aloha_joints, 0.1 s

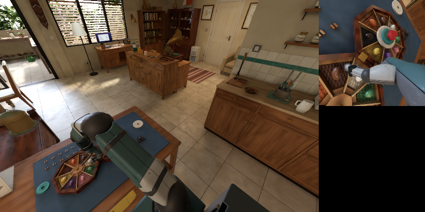R joints -15 50 85 57 107, 569 166 897, -14 56 -82, -15 -83 -54, 2, tips 88 25 101, 20 45 120, 5 40 64. Torso joints 685. Base. Camera 2 113 1650, 57 -55 -61, -70 -72 0
[-0.263, 0.873, 1.491, 0.989, 1.875, 0.03, 0.088, 0.025, 0.101, 0.020, 0.045, 0.120, 0.005, 0.040, 0.064, 0.685, 0.000, 0.000, 0.000]

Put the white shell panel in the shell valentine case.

[-0.264, 0.858, 1.502, 0.993, 1.876, 0.05, 0.088, 0.025, 0.101, 0.020, 0.050, 0.122, 0.005, 0.040, 0.064, 0.685, 0.000, 0.000, 0.000]
